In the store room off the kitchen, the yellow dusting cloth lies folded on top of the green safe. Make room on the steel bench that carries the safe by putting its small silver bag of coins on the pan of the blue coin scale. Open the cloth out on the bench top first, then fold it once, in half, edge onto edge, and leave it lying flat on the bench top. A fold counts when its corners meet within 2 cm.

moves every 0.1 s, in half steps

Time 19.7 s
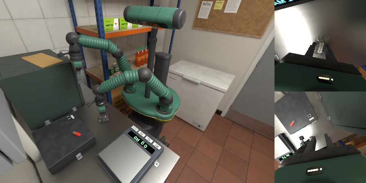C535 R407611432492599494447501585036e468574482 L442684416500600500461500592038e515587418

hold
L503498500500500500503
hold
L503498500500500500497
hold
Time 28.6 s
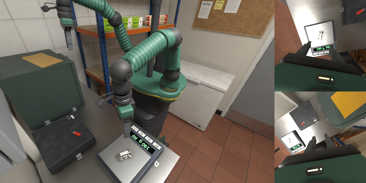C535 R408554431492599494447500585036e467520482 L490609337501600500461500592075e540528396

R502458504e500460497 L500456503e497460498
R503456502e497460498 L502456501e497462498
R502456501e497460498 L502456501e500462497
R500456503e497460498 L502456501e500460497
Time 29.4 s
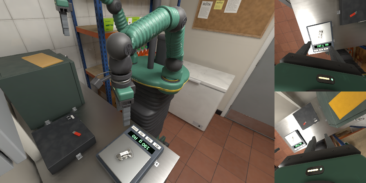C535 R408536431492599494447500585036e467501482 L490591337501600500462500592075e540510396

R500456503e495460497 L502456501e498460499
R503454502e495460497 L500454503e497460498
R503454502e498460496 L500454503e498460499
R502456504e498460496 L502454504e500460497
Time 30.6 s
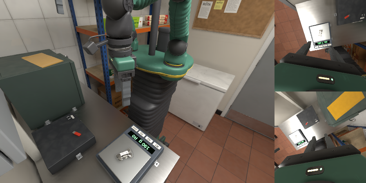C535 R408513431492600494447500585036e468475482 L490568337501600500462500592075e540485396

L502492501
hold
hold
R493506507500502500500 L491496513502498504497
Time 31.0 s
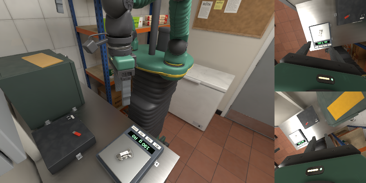C535 R408512431492599494447500585036e468475482 L490567337501600500462500592075e540484396

R484518513499504502500 L477500525509496509500
R470536518499504502500 L456504542515494513500
R458550522498506503500 L439506555519492518495
R449560523499508504500 L429508565522490521500
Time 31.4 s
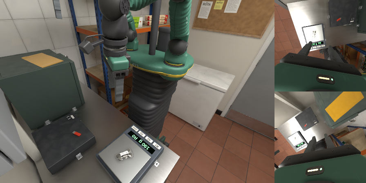C535 R401520434490599494450500587036e468475484 L481568345491599510458488590067e539485395

R447564526499510504500 L424510569525488523497
R447564526498510503500 L424510569525488523500
R447564526497510505500 L424510569524488525500
R447564526498510506500 L426510570524488525500
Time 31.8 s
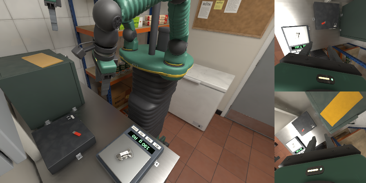C535 R389535439488599494456500590036e465475484 L465571359474593525454465582064e538487394

R450562526498510506500 L426510570525488523495
R448562525498508506500 L427508568525488523500
R448564525499508504500 L425510567524488525497
R448564525499510504500 L425510567524488525500
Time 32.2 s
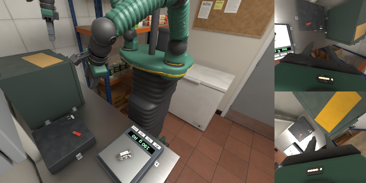C535 R378549444484599494463500593036e459478483 L448574374457581539455443569056e537489391

R448562525498510506500 L425510567526488526497
R448564525498510506500 L425508567526488526500
R448564525497510505500 L427510568524488525497
R451560524498508503500 L427510568525488523500
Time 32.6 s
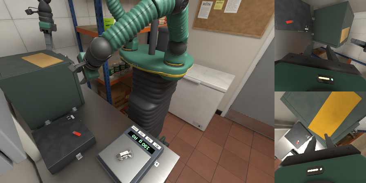C535 R367562448481598494469500595036e451483481 L433576386442567547461427555050e535495386

R456554520499508504500 L427510568525486523497
R467540516499506504500 L425510567524486525500
R480524511 L427510566524488525500
R494510505499502502500 L429510565524488525500
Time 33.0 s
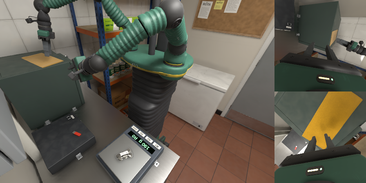C535 R358574453479598494474500596036e445488480 L414580403427544552471411535047e531508378

L429510565524486525495
L430510568524486525500
L430508568524488525500
L431508564523488523500
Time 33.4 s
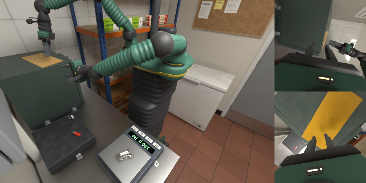C535 R357574453479598494474500597036e445488480 L398582417417521551485402516042e525534370

R502496501 L435508557522488521500
L452508544517490517500
L472504529511492513500
L490500515505496506500
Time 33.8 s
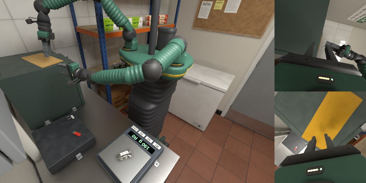C535 R357575453479598494474500597036e445488480 L387584427412505547496400502042e520559373

hold
hold
hold
hold
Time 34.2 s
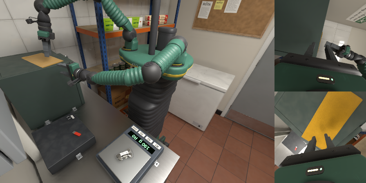C535 R357574453479598494474500597036e445488480 L386585427412504547497400502042e519561374

hold
L504498501
R504496501 L507498500
hold
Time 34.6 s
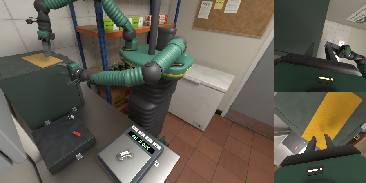C535 R357574453479598494474500597036e445488480 L386585427412504547497400502042e520561374

hold
hold
hold
R501504498
R500512497
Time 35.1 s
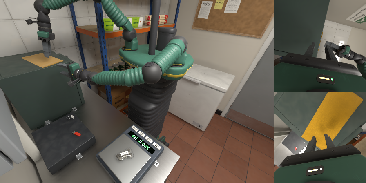C535 R357575452479598494474500597036e444488480 L387585427412504547497400502042e520561374

R498522496
R496528495500500503500
R497526493
R501518496
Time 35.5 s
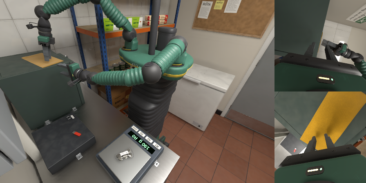C535 R355582451478597494474500597036e442490478 L386585427412504547497400502042e520561374

R501506498
hold
hold
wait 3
R504500501
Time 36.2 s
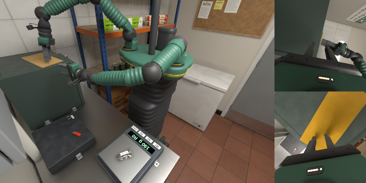C535 R355582451478597494474500597036e442491478 L387585427412504547497400502042e520561374

R506504499
R511502495500504500500
R515500489500508500500
R522498483500512500500
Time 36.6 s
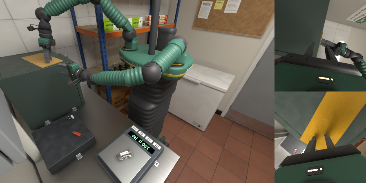C535 R356584450478597495477500597036e443491477 L386585427412504547497400502042e520561374

R528498478500516500500
R531500478500520500500
R531500478500518500500
R527500482502514501500
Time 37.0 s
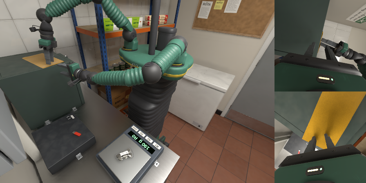C535 R362584445477597498490500599036e446489474 L387585427412504547497400502042e520561374

R521502488500510500500
R512500494500506500500
hold
hold
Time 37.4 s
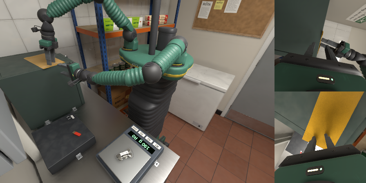C535 R364584443477597499495500600035e448489472 L387585427412504547497400502042e520561374

hold
R503492500 L503496500
R500488503500496500500
R493488507500486500500
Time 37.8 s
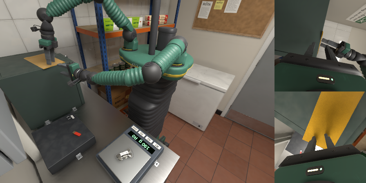C535 R364583444477597498493500600036e448489472 L386585427412504547497400502042e519561374

R488490514501478498500
R487494515501474498500
R487498515500474500500
R491502509500484500500
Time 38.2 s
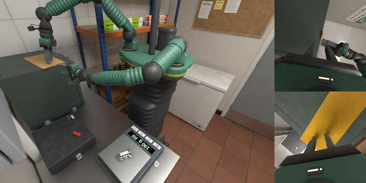C535 R360583447479598495475500597036e445489476 L386585427412504547497400502042e519561374

R498506503500494500500
hold
R506500499
hold
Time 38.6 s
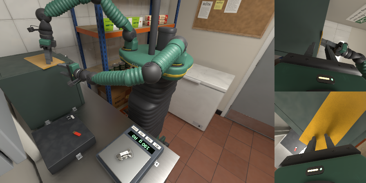C535 R360584447479598495474500596036e444490476 L386585427412504547497400502042e520561374

hold
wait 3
R504500501
R507502497500502500500
R511504495500506500500
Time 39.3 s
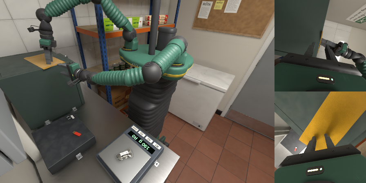C535 R360584447479598495474500597036e444490476 L387585427412504547497400502042e520561374

R516502492500512500500
R522502486500518500500
R522504486500520500500
R521504488501516498500
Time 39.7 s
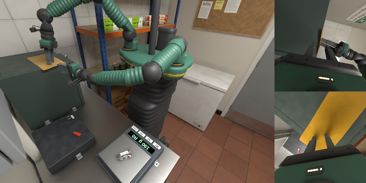C535 R363584444478597497486500599036e446489474 L387585427412504547497400502042e519561374

R516504492501510498500
hold
hold
hold
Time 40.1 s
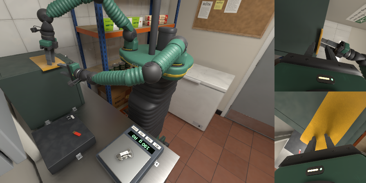C535 R364584443478597498490500599035e447489473 L387585427412504547497400502042e519561374

R504502501 L500498503
R506492502 L491498509
R507478505 L480500515
R511456513 L465500525
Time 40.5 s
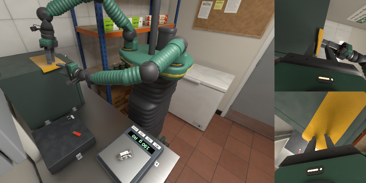C535 R365582444478598498490500599036e448489473 L383585429412504547497400501042e517561376

R515438520 L459500534
R521426532 L460500536
R522424538 L465498529
R520436531 L475498519
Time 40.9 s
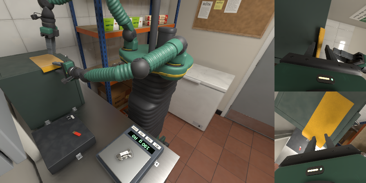C535 R368567450478597498490500599036e454482479 L374586436412504547497400502042e507561384

R517452522 L486496510
R510474510 L496498502
hold
hold
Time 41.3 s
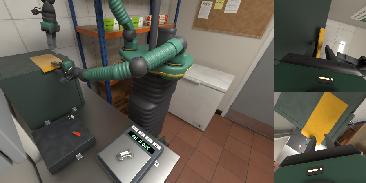C535 R369563452478598498490500599036e457480481 L372586436412504547497400502042e505560386

R504496498
hold
hold
R506496502
L506496502
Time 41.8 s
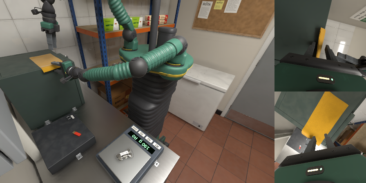C535 R369563452478598498490500599036e457480481 L372586436412504547497400502042e505560386

hold
hold
hold
R504496501 L504494501500500500460
L504490501500500500460
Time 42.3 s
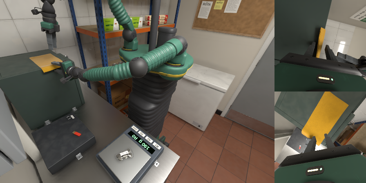C535 R369563452478598498490500599036e457480481 L372586436412504547497400502039e505560386

L504492501500500500461
hold
hold
hold
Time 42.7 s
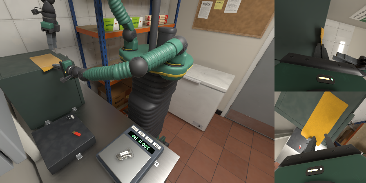C535 R369563452478598498490500599036e457480481 L372585437412504547497400501003e505560386

hold
R503496500
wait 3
L504498501500500500500e500512503
Le503522502
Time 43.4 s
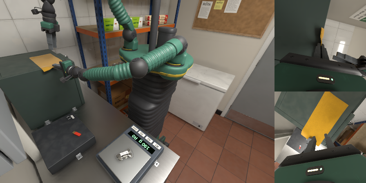C535 R369562452478598498490500599036e457480481 L372585437412503547497400501003e506561386

hold
Le503520502
L506498499
L516494492497500498500
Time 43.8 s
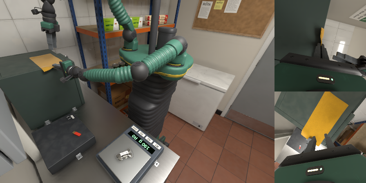C535 R369563452478598498490500599036e457480481 L372585436412503547497400502003e507566386

L527486482493500493500
L548474470488502486500
L566466459483502483500
L579464451481502479500
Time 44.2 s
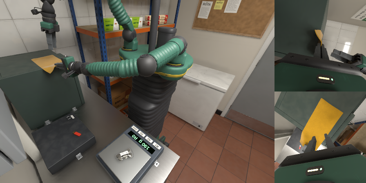C535 R369563452478598498490500599036e457480481 L383580429413517546487402512003e514554376

L584462447478504475500
L583466448477504474500
L579470451475502473500
L577476454474502472500
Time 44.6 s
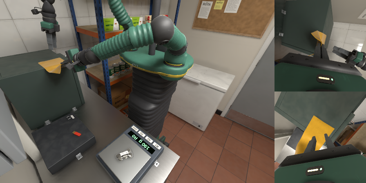C535 R369562452478598498490500599036e457480481 L400574418419540542470409528003e525518375

L576480455473502469500
L572482460473500469500
L567486464474500472500
L556506486474500472500
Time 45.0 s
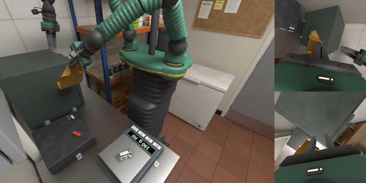C535 R369562452478598498490500599036e456480481 L412572410428561534454422542003e529491394

L542528513475500473500
L527550538474500474500
L514566556476500475500
L507574563479500478500
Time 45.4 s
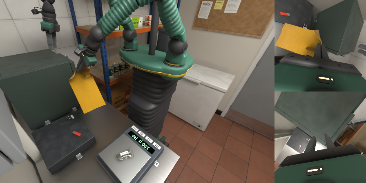C535 R369562452478598498490500599036e457480481 L418585418443580520440443555003e523485411

L503576561481500479500
L500578552484500484500
L494578543490500490500
L491576533493500495500
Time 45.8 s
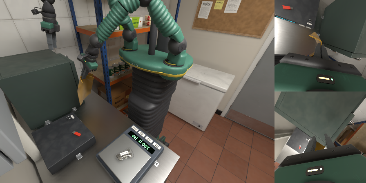C535 R369563453478598498490500599036e457480481 L417602429452587512434455560003e511490423

L489570526495500497500
L492554519
L497534515498500499500
L501514508
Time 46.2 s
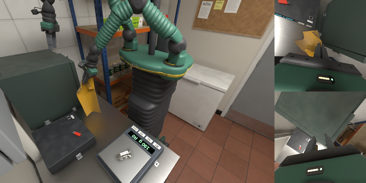C535 R369563452478598498490500599036e457480481 L414613433454588511434457561003e503498427

hold
L504496501
hold
hold
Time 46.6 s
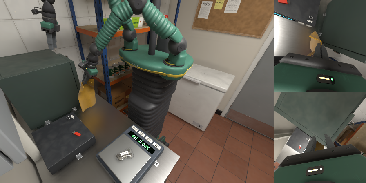C535 R369562452478598498490500599036e457480481 L414613433453588511434457561003e503498427

hold
L503496500
L501496498
hold
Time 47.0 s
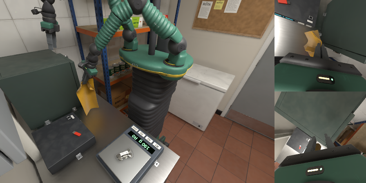C535 R369563452478598498490500599036e457480481 L414613433453588511434457561003e503498427

hold
hold
hold
hold
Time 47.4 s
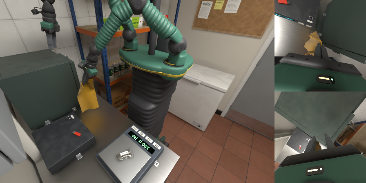C535 R369563452478598498490500599036e457480481 L414613433453588511434457561003e503498427

L512506494
L520516485
L534528473
R506496499 L545542464
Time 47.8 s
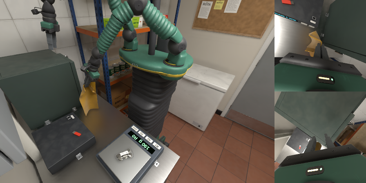C535 R369563453478598498490500599036e457480481 L418617429454588510433458561003e503499423

R510496497500496500500 L550552457
R513498495500488500500 L554558455
R520500489500480500500 L555564453
R526500487500472500503 L555568453
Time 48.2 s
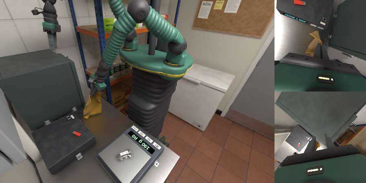C535 R372563451479598496479500598036e458479482 L430632418453588511434457561003e504505407

R531500488501466498500 L555568453
R532500486501464498500 L555568453
R533502484501462498500 L552568454
R533502484501462498500 L552570454
